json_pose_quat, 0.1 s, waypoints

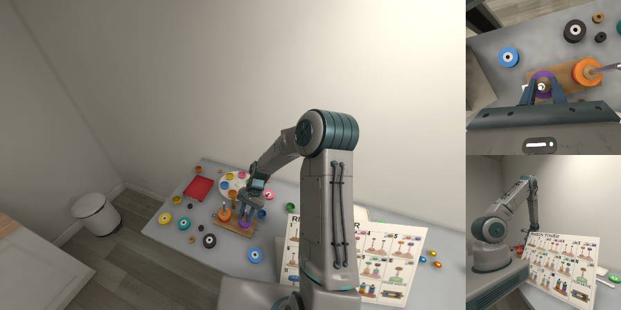R 404 162 89, -42 19 -89, 42 91 -1, 27. Base. Camera 8 162 780, 75 10 -65, 13 -99 0
{"arm": {"position": [0.404, 0.162, 0.089], "rotation": [0.234, -0.210, -0.948, -0.049], "gripper": 0.027}, "base": [0.000, 0.000, 0.000]}

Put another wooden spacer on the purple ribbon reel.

{"arm": {"rotation": [0.235, -0.211, -0.948, -0.050], "gripper": 0.075}}
